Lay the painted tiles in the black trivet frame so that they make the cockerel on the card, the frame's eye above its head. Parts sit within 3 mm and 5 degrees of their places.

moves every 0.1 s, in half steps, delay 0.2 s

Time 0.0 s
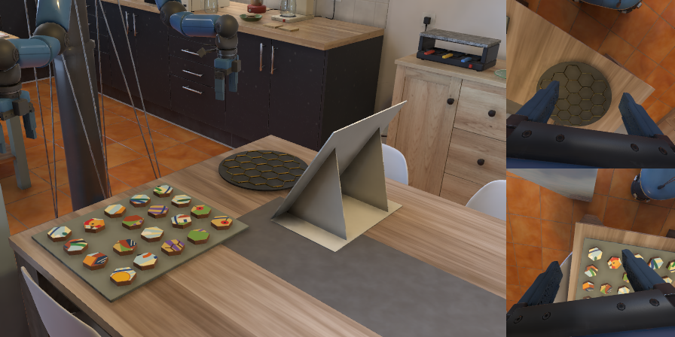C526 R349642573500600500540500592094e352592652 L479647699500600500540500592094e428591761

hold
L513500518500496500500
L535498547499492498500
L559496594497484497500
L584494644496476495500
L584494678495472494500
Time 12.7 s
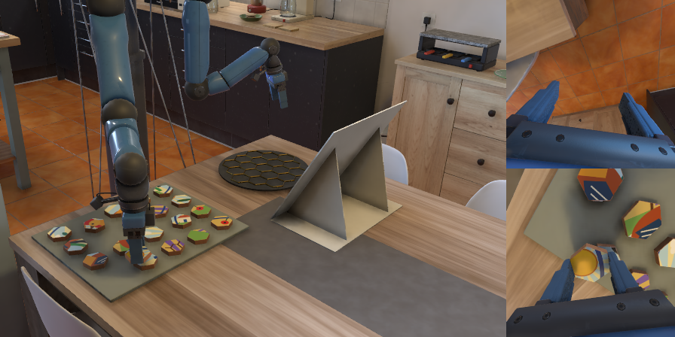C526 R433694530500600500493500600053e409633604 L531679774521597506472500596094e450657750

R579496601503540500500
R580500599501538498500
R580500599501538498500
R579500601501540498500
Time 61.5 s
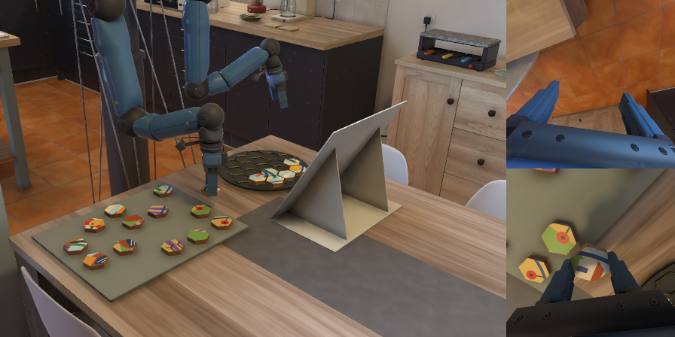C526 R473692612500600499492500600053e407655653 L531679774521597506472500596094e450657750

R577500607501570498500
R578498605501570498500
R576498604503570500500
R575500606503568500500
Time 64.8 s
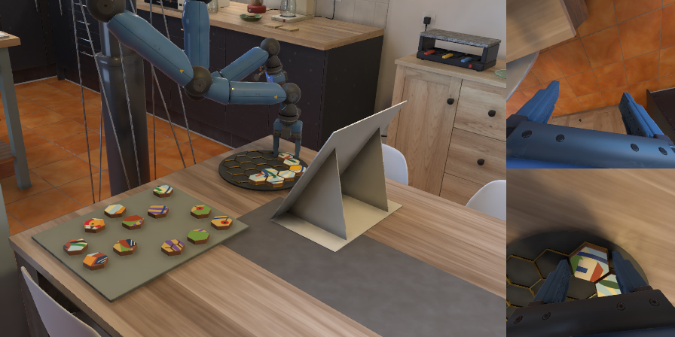C526 R533702695500600500597500476066e456628678 L531679774521597506472500596094e450657750

R461470450500522500500
R439480428500532500500
R425488414500540500500
R415496407499546502500
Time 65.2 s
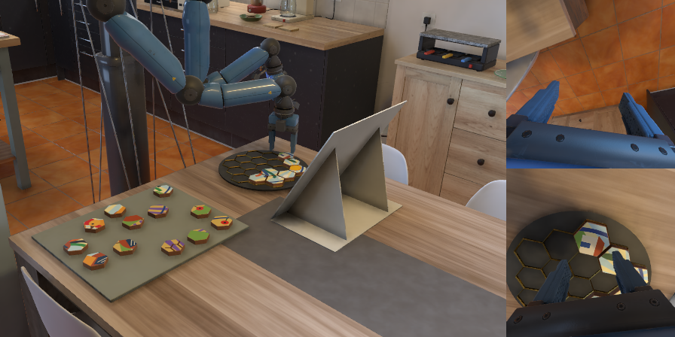C526 R527693687501600500593499464066e449635675 L531679774521598506472500596094e450657750

R411500406500546503500
R410502408500546503500
R407502408499546502500
R403502410499548502500
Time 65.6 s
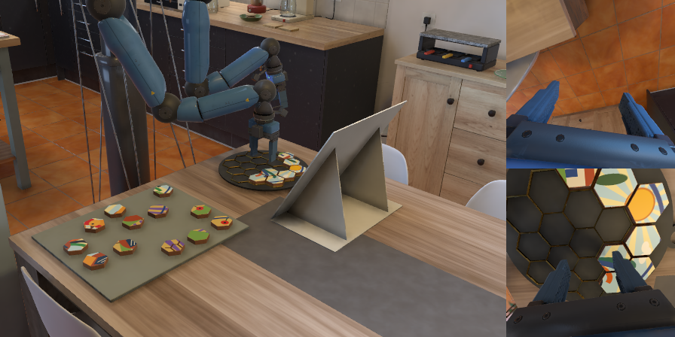C526 R508692667501600501576500435066e432648666 L531679774521597506472500596094e450657750

R400502413499548502500
R401502416499546502500
R399502418499546502500
R398502419499548502500
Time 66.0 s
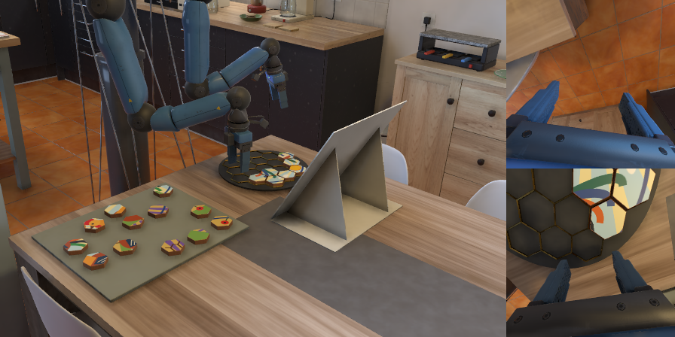C526 R487692648501600500549500413066e413654661 L531679774521597506472500596094e450657750

R394502421499548502500
R392502424499546502500
R392502427499546502500
R391502429499548502500
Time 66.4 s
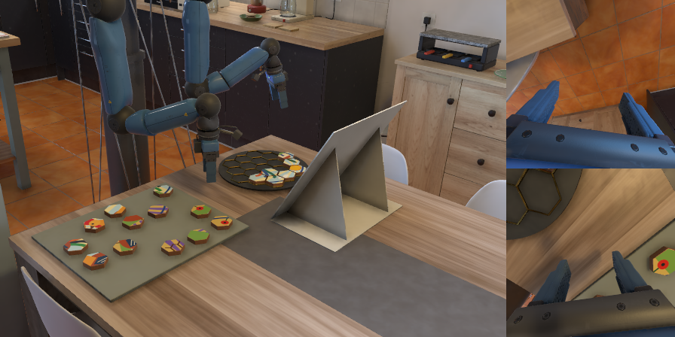C526 R465692631501600500516500401066e397657662 L531679774521597506472500596094e450657750

R391502429499548502500
R388502432499546502500
R387502433499546502500
R386502435500546503500
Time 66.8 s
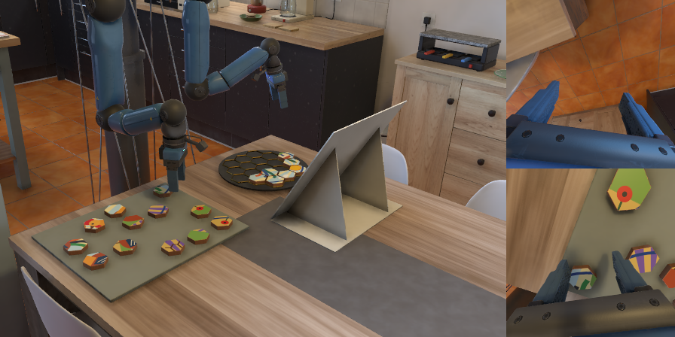C526 R441692616501600501481501402066e387657668 L531679774521597506472500596094e450657750

R386504438500546503500
R391510441498544503500
R402512447498540503500
R425514460499530502500
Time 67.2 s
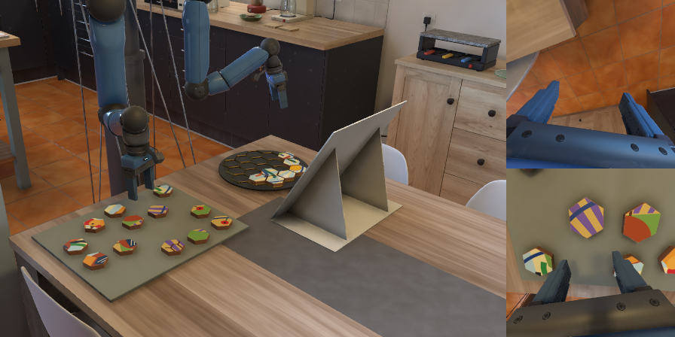C526 R417693602502600501448502414066e387657673 L531679774521597506472500596094e450657750

R450516474499520502500
R473512486
R491506495500504503500
hold
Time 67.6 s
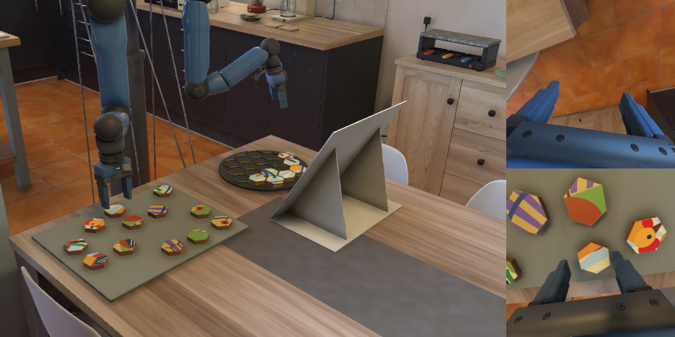C526 R403696595501600500432501426066e390657671 L531679774521597506472500596094e450657750

hold
R497506500
R496516502
R498524503
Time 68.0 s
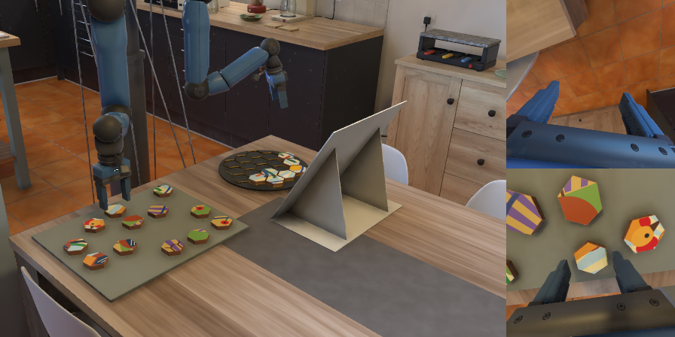C526 R402697594500600500432501427066e390657671 L531679774521597506472500596094e450657750

R499524502
R499518502
R500512500500500500480
R500506500
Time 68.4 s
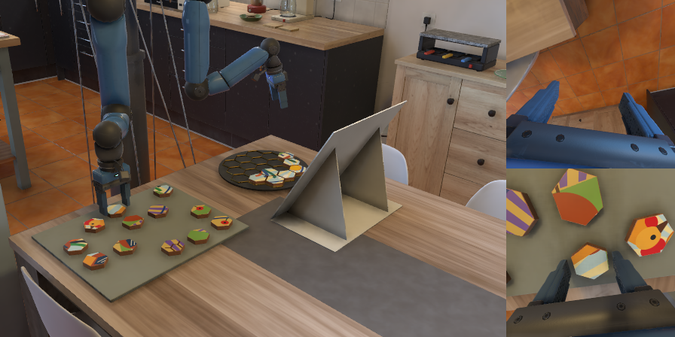C526 R402701595500600500432501427066e390657672 L531679774521597506472500596094e450657750

R500502500
hold
R500500500
hold
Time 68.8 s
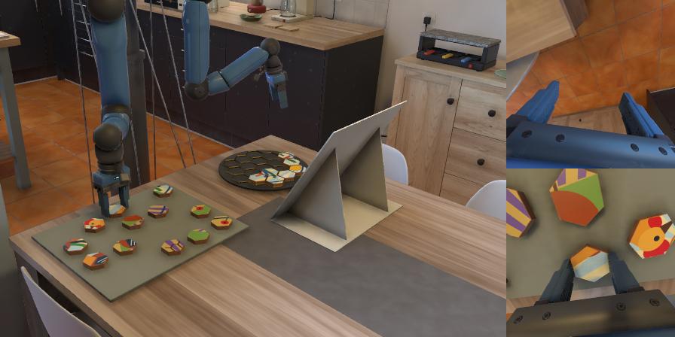C526 R402703595500600500432501427054e390657673 L531679774521597506472500596094e450657750

hold
hold
R500500500500500500490
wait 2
R502478501
R508458503500494500500
R530456513500474500500
R555468527500450500500
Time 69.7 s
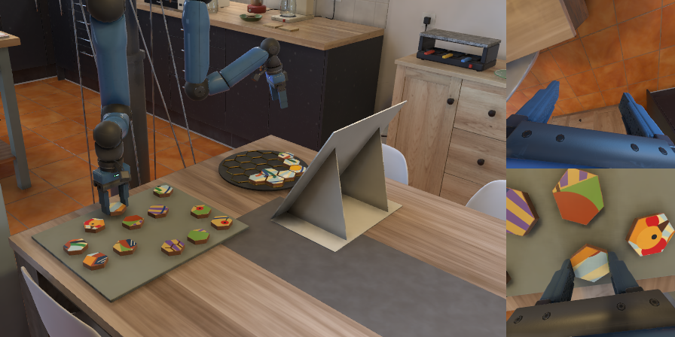C526 R402700595500600500432500426053e390657673 L531679774521597506472500596094e450657750

R581478542500428500500
R601486552501412498500
R609490559501402498500
R612492561501398498500
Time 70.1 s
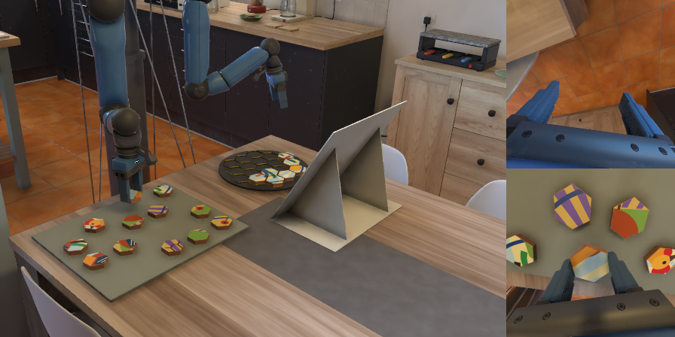C526 R416693602499600500469500405053e388657673 L531679774521597506472500596094e450657750

R612496564501398498500
R613498567501398498500
R610500567502398497500
R609500569502398497500
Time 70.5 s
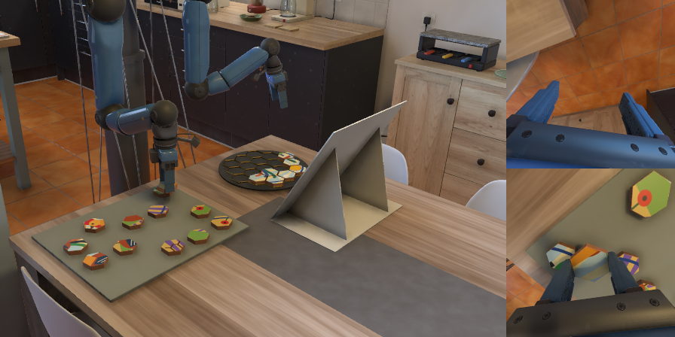C526 R440692616499600499544500410053e386657670 L531679774521597506472500596094e450657750

R608498573501398498500
R607498574501396498500
R605500576501398498500
R604500578501398498500
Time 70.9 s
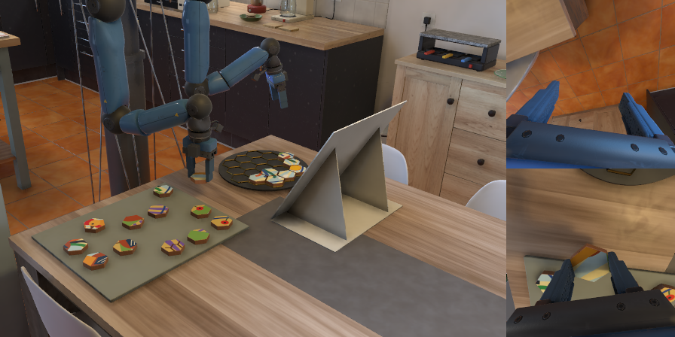C526 R464692631500600499594500467053e393657663 L531679774521597506472500596094e450657750

R602498581501398498500
R601498582501398498500
R598498586500396500500
R596498589500396500500
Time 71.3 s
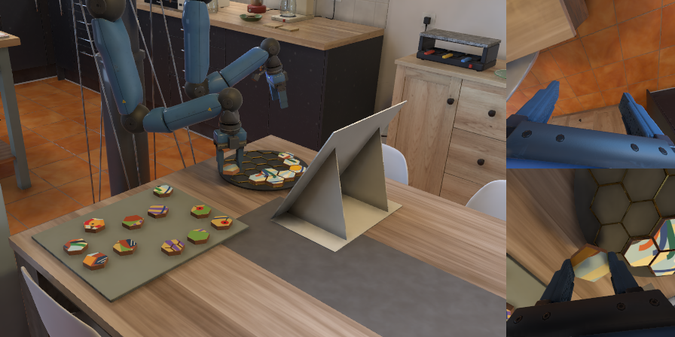C526 R486692648500600500591500542053e408656661 L531679774521597506472500596094e450657750

R595502590501398498500
R592504591501400498500
R584506587501404498500
R573508582501412498500
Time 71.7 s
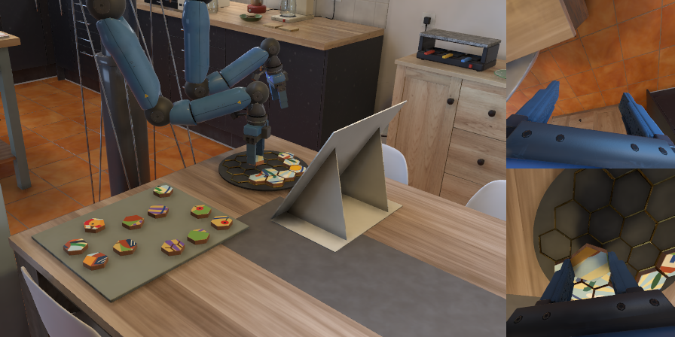C526 R507692668500600500535500594053e426650664 L531679774521597506472500596094e450657750

R555512563501434498500
R537514541501458498500
R518510519501478498500
R504502505500492500500
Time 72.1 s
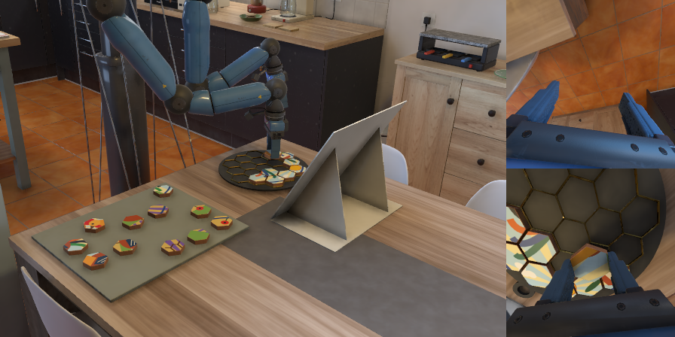C526 R521695683500600500478500598053e441642671 L531679774521597506472500596094e450657750

R500498500
hold
R500502500
R501518498
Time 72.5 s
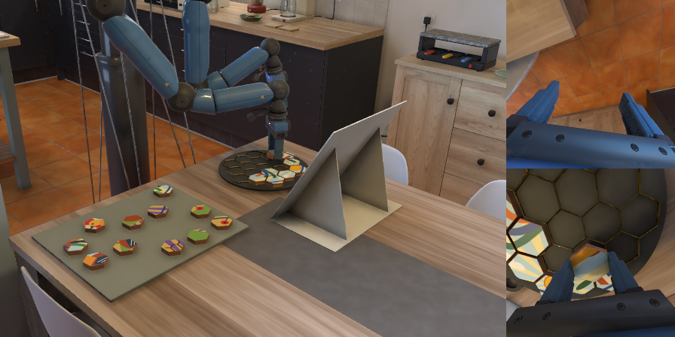C526 R522696685500600500472500596053e443640672 L531679774521597506472500596094e450657750

R502534497
R502530497
R500518500501500498513
hold
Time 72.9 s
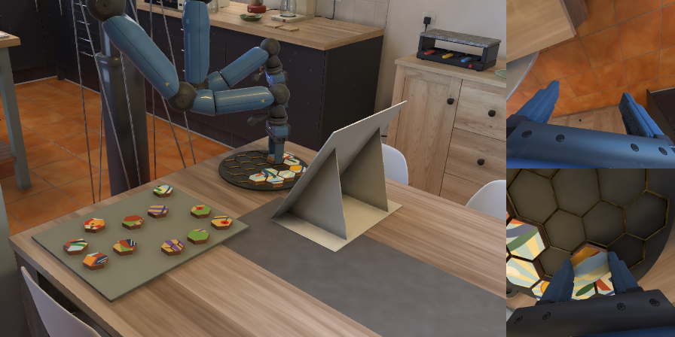C526 R523701684500600500472500596053e444640672 L531679774521597506472500596094e450657750

R500500500
hold
R500500500
hold
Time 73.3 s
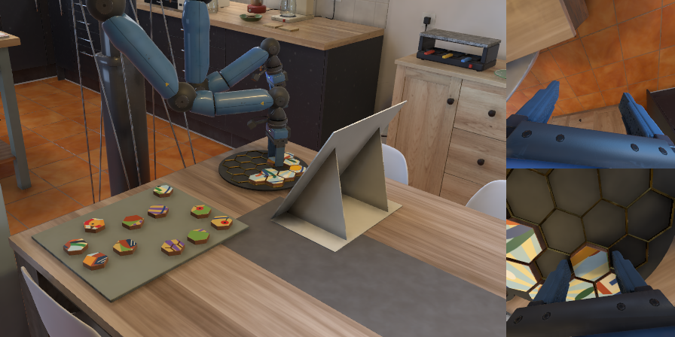C526 R523702685500600501472500596066e443640672 L531679774521597506472500596094e450657750

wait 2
R498476499
R493456492500502500500
R475458476499510502500
R456472456499520502500
R436482436500530500500
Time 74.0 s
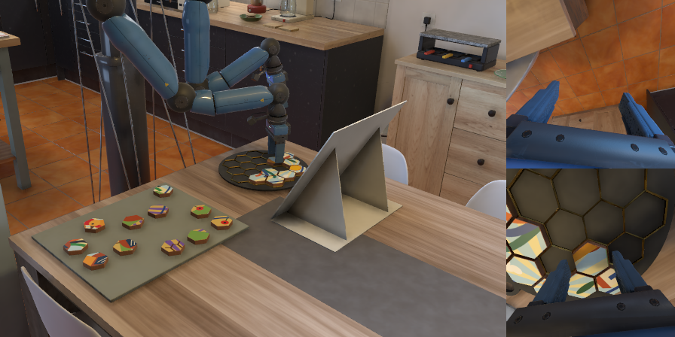C526 R522697684501600501472500596066e443641672 L531679774521597506472500596094e450657750

R420488421500536500500
R411496412500540500500
R408500409499540502500
R408502409500540503500
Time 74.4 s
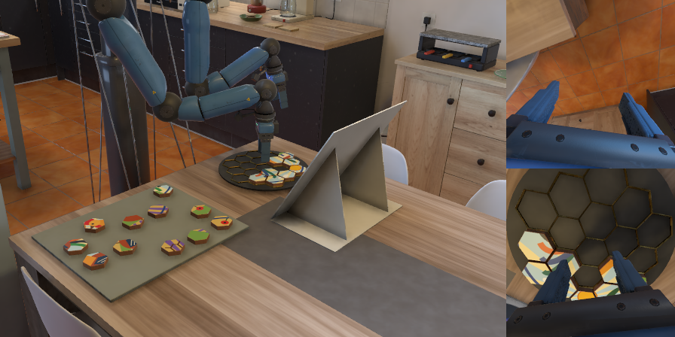C526 R509692671501600500493500600066e430648666 L531679774521597506472500596094e450657750

R410502408500542503500
R410502408499542502500
R408502409499542502500
R408502409499542502500
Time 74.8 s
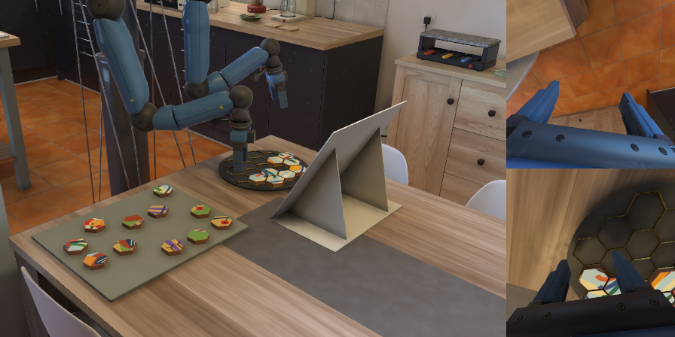C526 R490692651501600501524499597066e413655661 L531679774521597506472500596094e450657750

R408502406499542502500
R408502406499542502500
R408502409499542502500
R408502409499542502500
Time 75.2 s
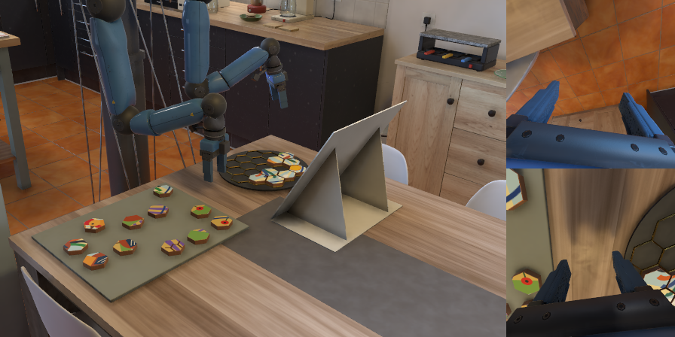C526 R470692631501600501553499585066e399657661 L531679774521597506472500596094e450657750

R410502408499542502500
R410502408499540502500
R408500406499540502500
R408500406499542502500
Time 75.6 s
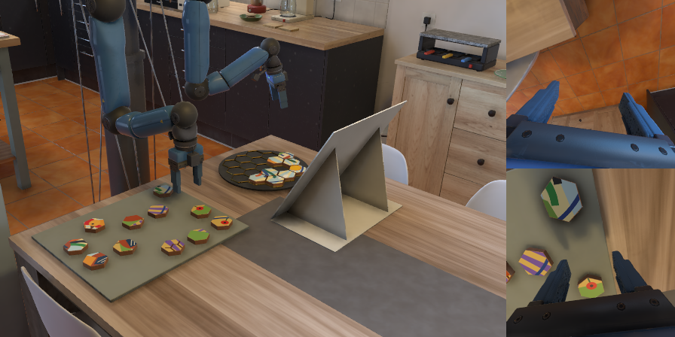C526 R450693611501600501577499564066e393657662 L531679774521597506472500596094e450657750

R410502408499542502500
R410502408499542502500
R408500406499542502500
R408500406499542502500
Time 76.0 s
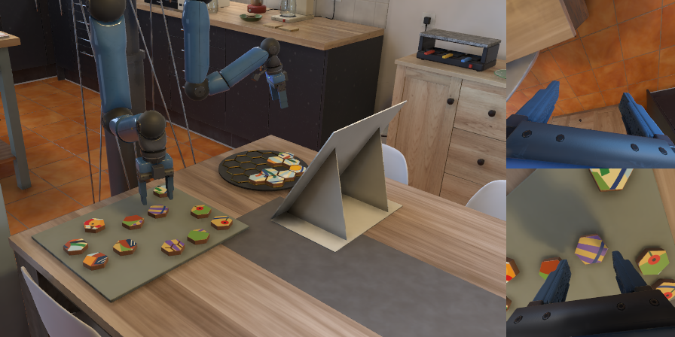C526 R430693591501600501593498538066e394657659 L531679774521597506472500596094e450657750

R408502406499542502500
R408502406500542503500
R408504409500540503500
R413508413498538503500
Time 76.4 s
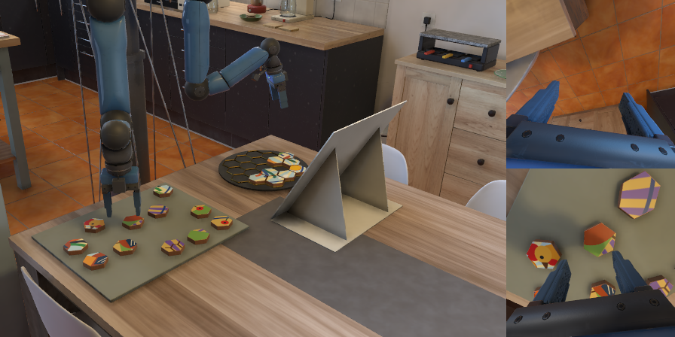C526 R411693571502600501600498507066e395655646 L531679774521597506472500596094e450657750

R421510422498536503500
R440514441499528502500
R460516460500518500500
R480510480
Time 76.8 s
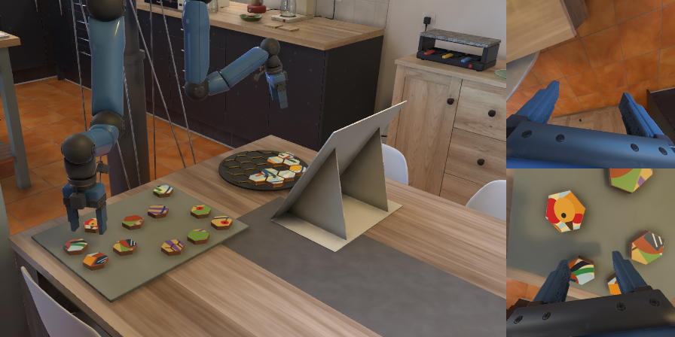C526 R392694553501600501598500478066e391651631 L531679774521597506472500596094e450657750

R494502495499502502500
hold
hold
R497508500
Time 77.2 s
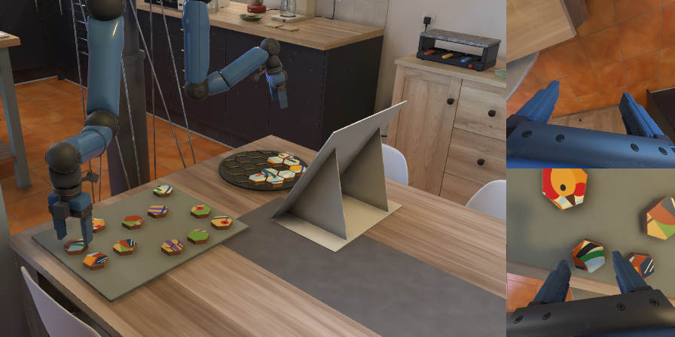C526 R387697548501600501596500470066e390649626 L531679774521597506472500596094e450657750

R496518502500498500500
R496524502
R499524502
R500518500
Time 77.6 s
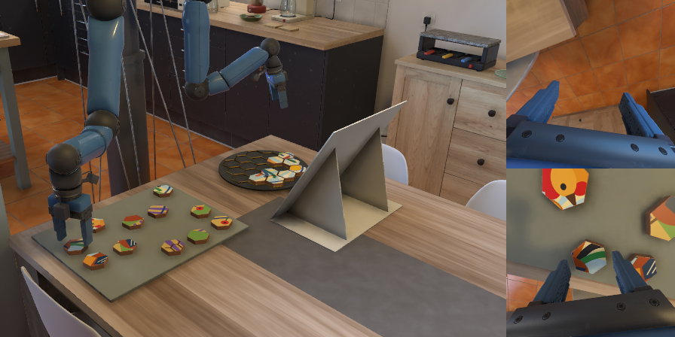C526 R386699548500600500596500471066e390649627 L531679774521597506472500596094e450657750

R500512500500500500480
hold
R500502500
hold
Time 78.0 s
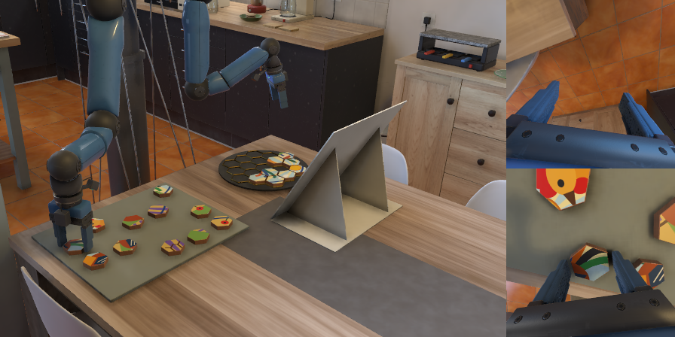C526 R386703548500600501596500471066e390649627 L531679774521597506472500596094e450657750

hold
hold
hold
R500480503500498500490
R505458506500492500500
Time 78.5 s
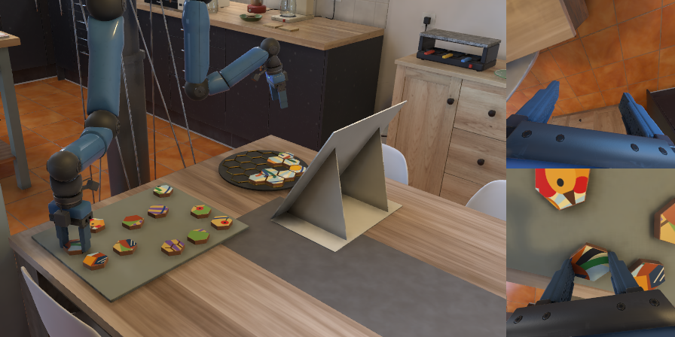C526 R386703548500600501596500471053e390649627 L531679774521597506472500596094e450657750

R523456523498476499500
R544468544500456500500
R564478564500434500500
R579484578500418500500
